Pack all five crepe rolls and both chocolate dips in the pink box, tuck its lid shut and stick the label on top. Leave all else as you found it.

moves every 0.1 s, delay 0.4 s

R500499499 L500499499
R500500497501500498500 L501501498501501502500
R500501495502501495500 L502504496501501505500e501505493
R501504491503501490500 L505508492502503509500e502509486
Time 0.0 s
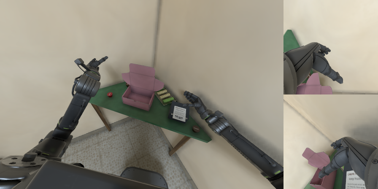C547 R566604341408495538538497592081t513490603i518589604m503590605r489590602l476588586e619595234 L449558368540484590582464457080t513510603i518411604m503410605r489410602l476412586e413608281

R501506487505502486500 L507513490503504514500e504513480
R502509484507502482500 L510517488505505518500e504516473
R502510481508503479500 L512521487506506521500e499513470
R502511480508503477500 L513524487506506522500e492508469
R502511479508503475500 L514526487506506523500e486502471
R502511479509503475500 L514527488506507523500
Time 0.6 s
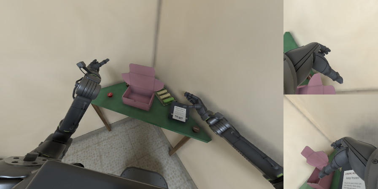C547 R567605339408504540539489591081t513490603i518589604m503590605r489590602l476588586e620595230 L451561366545486588584473453080t513510603i518411604m503410605r489410602l476412586e413611275

R502511479509503475500 L515528488507507524500
R502512479509503476500 L515529488507507524500
R502512479509503476500 L515530487507507524500
R501513478509503476500 L515530487507506524500e491498479
R501512478509503475500 L516531486506507523500
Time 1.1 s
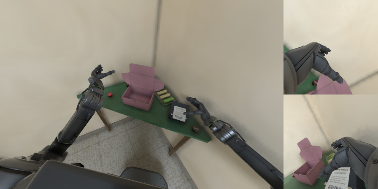C547 R568611331415528545536467587081t513490603i518589604m503590605r489590602l476588586e619595221 L457571362555495583584504445080t513510603i518411604m503410605r489410602l476412586e409613264

R501513478508503475500 L516531485506507523500
R501512479508503475500 L515531484506507524500
R501513479508503476500 L515530482507506524500e495498482
R501513479509503476500 L515529481507506524500e495498483
R501513478509503475500 L516528480506506524500e495497484
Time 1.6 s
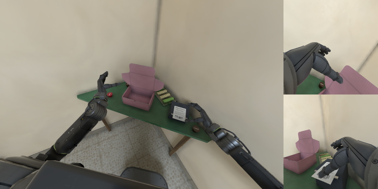C546 R569616324430548553524446580081t513490603i518589604m503590605r489590602l476588586e616597211 L463583357562507578572535440080t513510603i518411604m503410605r489410602l476412586e406612255

R501513479509503475500 L516527479506507524500e495496485
R501513479509503475500 L516526478506507524500e494495486
R501514479508503476500 L515524477506507524500e492493488
R500514479508503476500 L516523475505506524500e490491491
R500513479508503475500 L516521474505506524500
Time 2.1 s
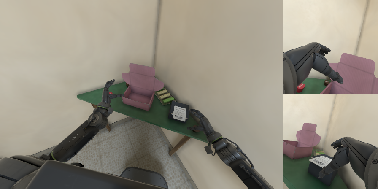C546 R571622316452561563506431572081t513490603i518589604m503590605r489590602l476588586e610600201 L470596350564521574550561439080t513510603i518411604m503410605r489410602l476412586e404612248

R500513480508503477500 L516518473505506524500
R500512482507503479500 L516516472505507524500
R500510486506502484500 L516515472504507524500
R500507490504502488500 L516514471504506524500
R500504494503501492500 L516513472504506524500
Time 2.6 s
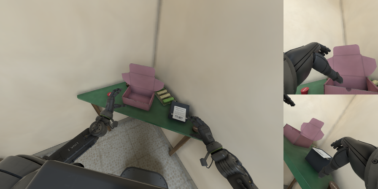C546 R572628308477566572484425564081t513490603i518589604m503590605r489590602l476588586e599603190 L476606341560537571522578441080t513510603i518411604m503410605r489410602l476412586e401609244

L516512472504506524500
L515512474505507524500e487486512
L515512475505507524500
L513511478504506523500
L511511482504506521500
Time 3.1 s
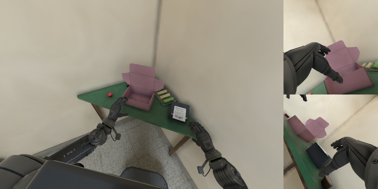C546 R573631304491563577471425559081t513490603i518589604m503590605r489590602l476588586e591605185 L482612330551551569490583446080t513510603i518411604m503410605r489410602l476412586e396604244

L509509487503505517500
L506507491502504512500
L504504494501502507500
L502502497
hold
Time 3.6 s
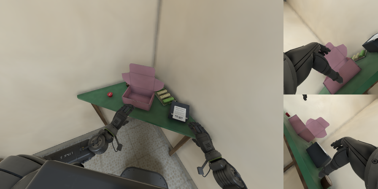C546 R573631303492563577471425559081t513490603i518589604m503590605r489590602l476588586e591605185 L488617321539561569460578453080t513510603i518411604m503410605r489410602l476412586e393600249

hold
hold
L500499500
R500496499e499496500 L500496500e499495501
R500490499e499490500 L500490500e499489501
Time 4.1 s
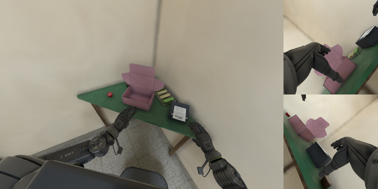C546 R572631304492563577471425559081t513490603i518589604m503590605r489590602l476588586e591605185 L489619319535564569452575455080t513510603i518411604m503410605r489410602l476412586e393600250

R500482499e499482500 L500482499e500482500
R500475500e501476500 L500474499e499476500
R500468500e504471500 L500467499e498471502
R500467500e504469500 L500466500e498470502
R500468499e502470500 L500468500e499470502
R500471499e500471500 L500471500e500471500
R500471499e499472500 L500472500e500471500
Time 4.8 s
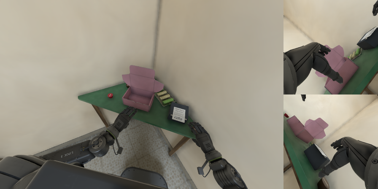C546 R573631303492563577471425559081t513490603i518589604m503590605r489590602l476588586e591604185 L489618319535564569452575455080t513510603i518411604m503410605r489410602l476412586e392598251

R500471500e499472500 L500471500e500471500
R500471500e500472500 L500471500e500471500
R500472500e500472500 L500471500e500471499
R500471500e500471500 L500471500e500471499
R500471500e500471500 L500471499e500470499
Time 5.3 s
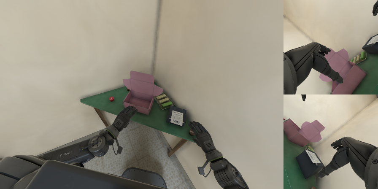C546 R573630303492563577471425559081t513490603i518589604m503590605r489590602l476588586e592603185 L489617319535564569452575455080t513510603i518411604m503410605r489410602l476412586e392598251

R500470499e500470500 L500470499e500470500
R500470499e500471500 L500470499e500470500
R500471499e499471500 L500471500e500471500
R500475500e496474500 L500475500e501473498
R500482500e495479500 L500482500e501478497
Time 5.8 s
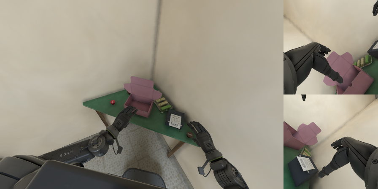C546 R573630304492563577471425559081t513490603i518589604m503590605r489590602l476588586e592603185 L489617319535564569452575455080t513510603i518411604m503410605r489410602l476412586e392598251

Re496488500
hold
hold
hold
B501501500
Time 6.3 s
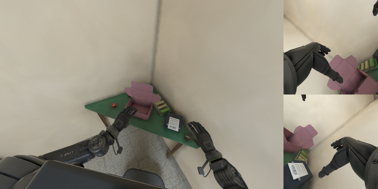C546 R573631303492563577471425559081t513490603i518589604m503590605r489590602l476588586e591605185 L489618319535564569452575455080t513510603i518411604m503410605r489410602l476412586e393599250

B506504498
B514511494
B524519490
B533526486
B541532483
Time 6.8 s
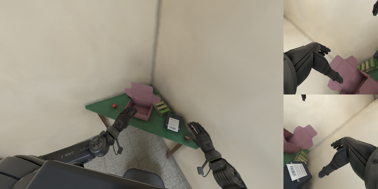C546 R572631304492563577471424559081t513490603i518589604m503590605r489590602l476588586e590606186 L489619319535563569452575455080t513510603i518411604m503410605r489410602l476412586e392600251

B546536481
L499500501 B550539479
B552540478
B553541478
B551539479
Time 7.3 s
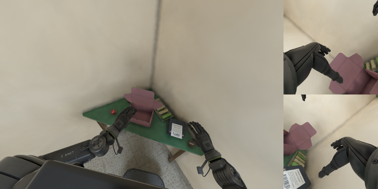C546 R572631304492563577471425559081t513490603i518589604m503590605r489590602l476588586e591606185 L489619319535563569452575455080t513510603i518411604m503410605r489410602l476412586e393600251

B547536481
B541532483
B534527486
B526521489
B516513493
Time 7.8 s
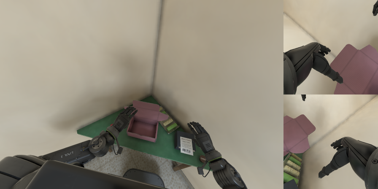C547 R573631303492563577471425559081t513490603i518589604m503590605r489590602l476588586e591605184 L489619319535564569452575455080t513510603i518411604m503410605r489410602l476412586e393600249

B507505497
hold
hold
hold
hold
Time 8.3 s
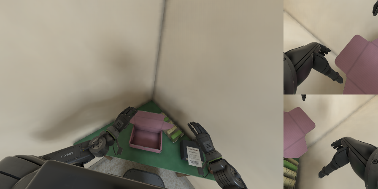C547 R573631303492563577471425559081t513490603i518589604m503590605r489590602l476588586e591605183 L489619318536564568452575455080t513510603i518411604m503410605r489410602l476412586e394600249

hold
hold
hold
hold
hold
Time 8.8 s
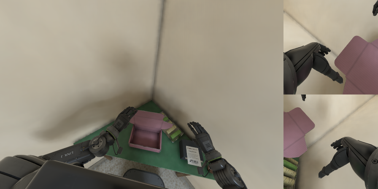C546 R573631303492563577471425559081t513490603i518589604m503590605r489590602l476588586e591605185 L489619319535564569452575455080t513510603i518411604m503410605r489410602l476412586e393600250

Lr500501500
Li501500500m501500500r500517501l501507503
Li502500500r501544489l503531505
Lm502500500r502554464l506551489
Lr502538456l505547465
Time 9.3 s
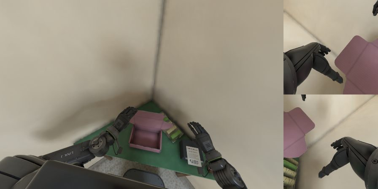C546 R573631304492563577471425559081t513490603i518589604m503590605r489590602l476588586e591605185 L489619319535564569452575455080t513510603i518411604m503410605r490410602l476412586e392600250

Ll505524460
Ll501504474
Ll500500493
L499501500t500498501i500505501m500503500r500499496l500500497
L497506501499502502500t500492501i500511501m500508500
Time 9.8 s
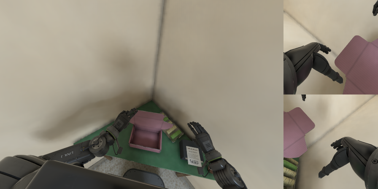C546 R573631303492563577471425559081t513490603i518589604m503590605r489590602l476588586e591605185 L489619319535564569452575455080t513510603i520411604m505410605r492467562l483468560e392600250

L493513502497504505500t500489501i500514501m500512500
L483521500495508509500t500488501i500511500m500512500
L473528498494510512500t500495500i500504500m500505500
L463532506493510515500t500495500i500502500m500505500
L458534518492509517500i500502500m500502500
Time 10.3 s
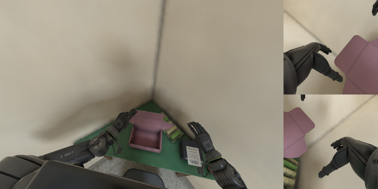C546 R573631304492563577471425559081t513490603i518589604m503590605r489590602l476588586e591605185 L488620319535565567450574455071t513504604i520421606m505418605r492466555l482467550e392599251

L463533537491506518500t500486500i500507500m500507499r500500499l500500499
L471531552491503518500t500498500i500501500m500501500r500501500l500500501
L482532561491502517500i500498500
L490536562491503516500r500500501l500500501
L499544555490506516500
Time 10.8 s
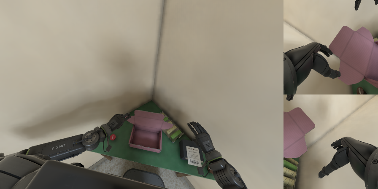C546 R573631304492563577471425559081t513490603i518589604m503590605r489590602l476588586e591605185 L475633323529577556431558456054t513494605i520429605m505427605r492466555l482467550e384585257

L507551546490509515500
L513557535489512514500
L517560525489514512500
L517557515490514510500
L515551508492512509500
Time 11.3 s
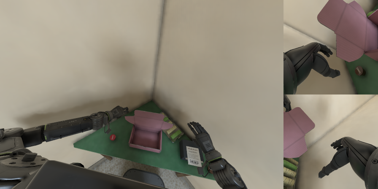C546 R573631303492563577471425559081t513490603i518589604m503590605r489590602l476588586e591605184 L471650345514589544418535455055t513494605i520427605m505427605r492466556l482467550e391585278

L510539503495508506500
L506528500497505504500
L503516499
hold
hold
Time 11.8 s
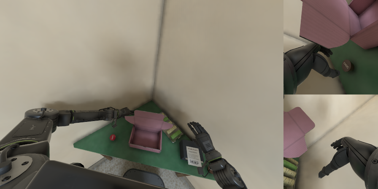C547 R573631303492563577471425559081t513490603i518589604m503590605r489590602l476588586e590605184 L477673351508595530408519466055t513494605i520427605m505427605r492466556l482467550e407586297

hold
hold
hold
hold
L500499498
hold
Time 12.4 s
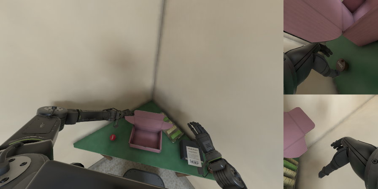C547 R573631303492563577471425559081t513490603i518589604m503590605r489590602l476588586e591605184 L477677352507595529407517468055t513494605i520427605m505427605r492466556l482467550e410588299

L500499498
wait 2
L499506499
L499514498
L499521498
L500523498
L500519499
L500514499500500500500
hold
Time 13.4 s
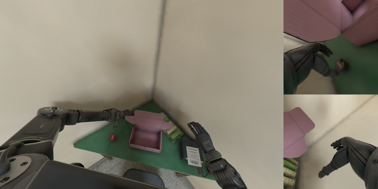C546 R573631303492563577471425559081t513490603i518589604m503590605r489590602l476588586e591605184 L477679351507595529407517468055t513494605i520427605m505427605r492466556l482467550e411591298

L500504499
L500501499
hold
hold
L500500499t500497500i500502500m500503500
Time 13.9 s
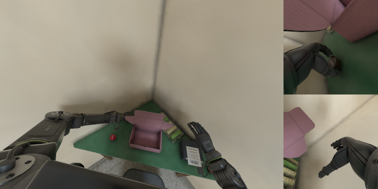C547 R573631303492563577471425559081t513490603i518589604m503590605r489590602l476588586e591605184 L477686351507596529407517468055t513494605i520427605m505427605r492466556l482467550e414595297

Lt500495500i500504500m500505500
L500501499m500505500
L500501499t500495500i500504500m500505500
L500501499t500496500i500505500m500505500
L500501500t500496500m500505500
Lt500496500i500505500m500505500
L499498500t500501500i500505500m500501500
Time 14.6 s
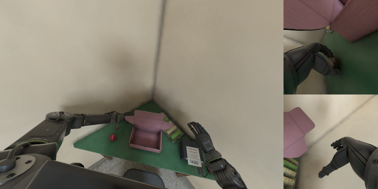C546 R573631303492563577471425559081t513490603i518589604m503590605r489590602l476588586e591605184 L477686351507596529407517468047t513490605i520430605m505431605r492466556l482467550e414595297

L499494499i500505500
L499488499i500506500m500499500
L500481499i500506500
L498476497t500499500i500501500m500501500
L489480491502500498500t500493499i500501499m500503499r500500499l500500499
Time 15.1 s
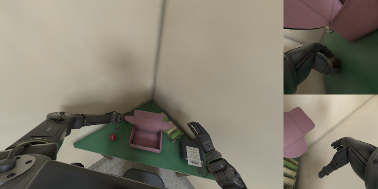C546 R573631303492563577471425559081t513490603i518589604m503590605r489590602l476588586e591605184 L477687351507596529407517468039t513488605i520437606m505435606r492466556l482467550e414595297

L478488481504499496500r500500498l501500498
L465497469507499494500i500502499m500503499r500500497
L457501457509499493500i500503500l501500498
L461494448510501494500r500500498l500500498
L473484444510503496500r500499498
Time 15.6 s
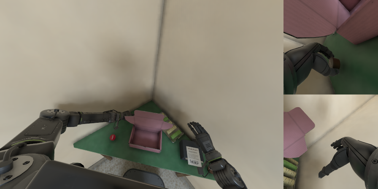C547 R572631303492563577471425559081t513490603i518589604m503590605r489590602l476588586e590605184 L476680350508595529407518468037t513488604i520440605m505436605r492466555l482467550e407591295

L497470448507506499500l500499499
L519462455503507501500t500494500i499503499m500504500r500499498l500499499
L538458464500508503500l500499499
L550459470498508504500l500499499
L557464475496507504500t501493499m500503499l500500499
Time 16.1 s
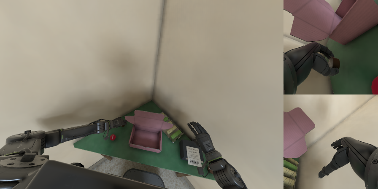C546 R573631303492563577471425559081t513490603i518589604m503590605r489590602l476588586e591605185 L464677333516591540408528471037t513488604i520440606m505436605r492466552l482467547e393595270

L562470478495507504500e518500538
L566479482495506504500e529511540
L569487485495505504500
L571496489495504503500
L571503491495502503500
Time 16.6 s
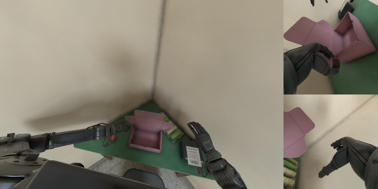C546 R573631303492563577471425559081t513490603i518589604m503590605r489590602l476588586e591605185 L480661320515591538405524480036t513488605i520441605m505437605r492465550l482466546e392590275

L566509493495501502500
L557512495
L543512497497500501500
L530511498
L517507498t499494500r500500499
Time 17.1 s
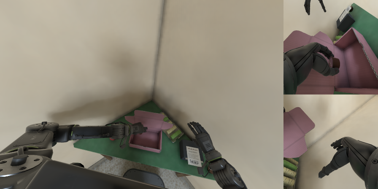C546 R573631303492563577471425559081t513490603i518589604m503590605r489590602l476588586e591605184 L507659315513594530403518484036t514487604i520441605m505437605r492465550l482466545e411601288

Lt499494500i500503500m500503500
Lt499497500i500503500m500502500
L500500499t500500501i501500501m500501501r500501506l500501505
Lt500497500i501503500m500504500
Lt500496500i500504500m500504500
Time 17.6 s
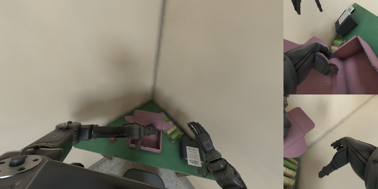C546 R572631303492563577471425559081t513490603i518589604m503590605r489590602l476588586e590605184 L522663314511596527403516484028t513482604i519443605m505439605r492465550l482466545e422607291

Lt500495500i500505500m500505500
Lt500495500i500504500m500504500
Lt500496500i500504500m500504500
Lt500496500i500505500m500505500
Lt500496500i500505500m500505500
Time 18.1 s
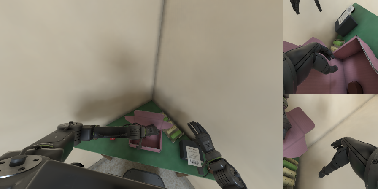C546 R573631303492563577471425559081t513490603i518589604m503590605r489590602l476588586e590605185 L522663314511596527403516483020t513478604i520447605m505444605r492466555l482467550e422607291

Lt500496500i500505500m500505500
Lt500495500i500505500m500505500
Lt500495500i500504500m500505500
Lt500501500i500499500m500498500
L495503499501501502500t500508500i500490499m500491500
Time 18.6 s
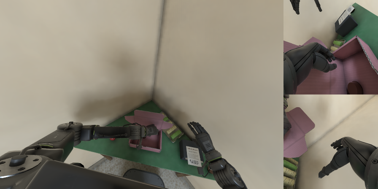C546 R573631303492563577471425559081t513490603i518589604m503590605r489590602l476588586e590605185 L522663314511596527403516483007t513472605i520454605m505450605r492466556l482467550e422607291

L488508499502502504500t499514500i501483500m500485500
L479516501504504507500t500517500i500482500m500482500
L471523503505505509500t500518500i500479500m500482500
L468525508506506511500t500515500i499484500m500486500
L468524512506506511500
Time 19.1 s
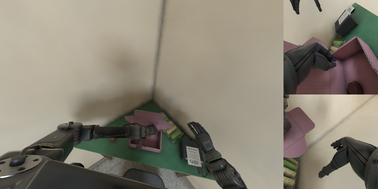C546 R573631303492563577471425559081t513490603i518589604m503590605r489590602l476588586e590605185 L521664314511596527403516484009t513472605i520453605m505449605r492466556l482467550e422607291

L474519512505504509500
L482516509503503506500
L491511505502501503500
hold
hold
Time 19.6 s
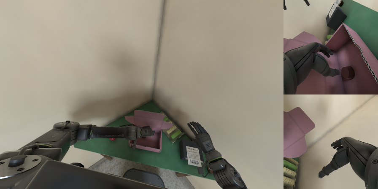C546 R573631303492563577471425559081t513490603i518589604m503590605r489590602l476588586e591605185 L510673317501594534400504492054t512494605i520428605m505428605r492466556l482467550e418604291

L499500499
hold
hold
hold
Rr500496501
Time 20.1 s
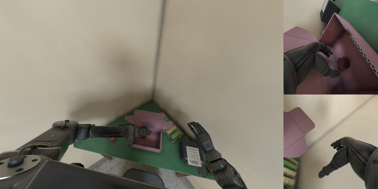C546 R573631303492563577471425559081t513490603i518589604m503590605r489590602l476588586e590605185 L507676319498593536400500493055t512495605i520427605m505427605r492466556l482467550e418604291

Ri501500500m501500500r500476499l501487505
Ri502500500r501449481l504461502
Rm502500500r502450459l506446481
Rr503470456l504459462
Rl503483463
hold
Rr500500496l500501494
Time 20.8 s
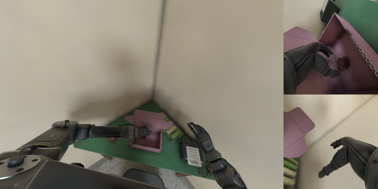C546 R573631303492563577471425559081t513490603i519589604m504590605r490541585l479550588e590605185 L507676319498593536400500493055t512495605i520427605m505427605r492466556l482467550e418604291

Rl500500498 L499502499
Rr500500499 L500509499
Rl501500499 L500516499
L500521499
L500521499
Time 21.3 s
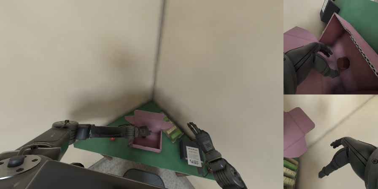C546 R573631303492563577471425559081t513489603i520589604m505590605r492534556l482533551e590605185 L507676319498593536400500493055t512495605i520427605m505427605r492466556l482467550e418604291

L499518499
L499513499
hold
hold
L500501499
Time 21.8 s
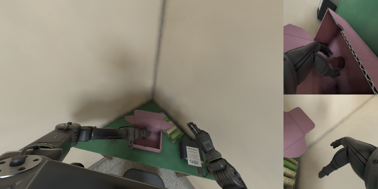C546 R573631303492563577471425559081t513489603i520589604m505590605r492534555l482533550e590605184 L507684319498593536400500493055t512495605i520427605m505427605r492466556l482467550e421607290

hold
hold
R497500499499499502500t500502501i500496501m500498500 Lt500499500i500501500m500502500
R493501499498499504500t500507501i500490501m500493500 L499500500t500496500i500505500m500505500
R488502499496497508500t500511501i500486501m500488500 L499501500
R483504499495496512500t500512501i500493500m500488500 Lt500496500i500504500m500505500
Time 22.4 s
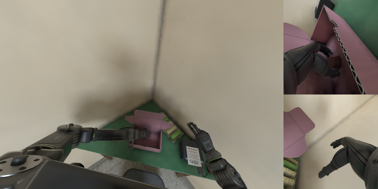C546 R573631303492563577471425559081t513489603i520589604m505590605r492534555l482533550e590605185 L507686319498593536400500493055t512495605i520427605m505427605r492466556l482467550e421608289

R481505500494495515500t500505500i500496500m500495500 L500502499t500496500i500505500m500505500
R479505500493495516500t500504500i500498500m500496500 Lt500496500i500505500m500505500
R479505500493495516500t500504500i500497500 Lt500496500i500505500m500505500
R479505499493495515500t500502500i500499500 L499498499t500496500i500505500m500505500
R479506499493495515500t500504500i500499500m500498500 L499493499t500496500i500506500m500505500
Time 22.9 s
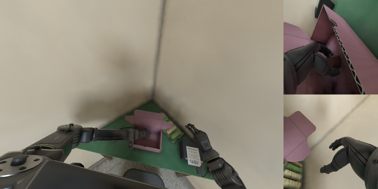C546 R568633303482566573477425562063t513502605i520576605m505577605r492534555l482533550e593605186 L507686319498593536400500493045t513491605i520433605m505433605r492466556l482467550e422608289

R478506499492495516500t499500500i500501500m500499500 L499487499t500500499m500505500
R478506499492495516500 L499480499t500499500i500501500m500501500
R478506499493495516500t500499500 L499475499t500494499i500502499m500501499r500500499l500500499
R478506499493495516500 L497472496500501496500t501491499i500502499m500501499r500500497l501500498
R477506500493494516500 L495472493500502491500i500504499m500503499
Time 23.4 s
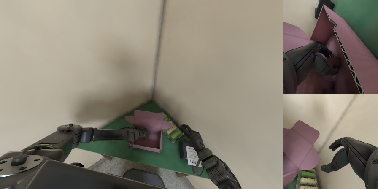C546 R559635303463566565489427568056t513505605i520574605m505574605r492534555l482533550e597605190 L507685319498593536400500493036t513488605i520439606m505440606r492466556l482467550e421608289

R476506500493494515500 L491475489500503484500l501500498
R476506500493495515500 L488478486500503479500r500500498l500500498
R476507500493495515500 L486480484501503476500r500500498l500500498
R476507499493495516500 L485481483501504475500
R476507500493495516500 L484482482501504475500
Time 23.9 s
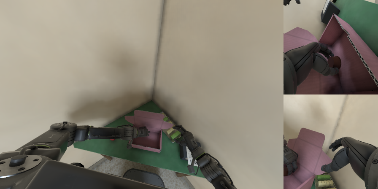C546 R549638303444562555499433575058t513504605i520575605m505574605r492534555l482533550e599607196 L506675317505593536400508495034t513486604i520439605m505440605r492466553l483467548e414604288

R477507500493495516500 L484483483501504475500r499499499l500499499
R477507500492495515500 L483483483501504475500
R478507500493494515500 L483482484501504475500
R478507499493494515500 L485481485501504475500
R479507499493495516500 L487481487501504475500
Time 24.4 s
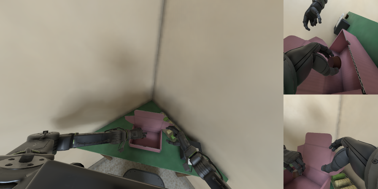C546 R539640303428553545508442581058t513504605i520575605m505574605r492534555l482533550e599610201 L502667311537586535408540499034t513486604i520439605m505440605r492466551l482467546e403603275

R479507499492495516500 L491480489501504474500
R480507500492495516500 L495480492501504474500
R481508500492495515500 L500479495501504474500
R482507500493495515500 L505480498501504475500
R482507500493495515500 L508480500501504475500
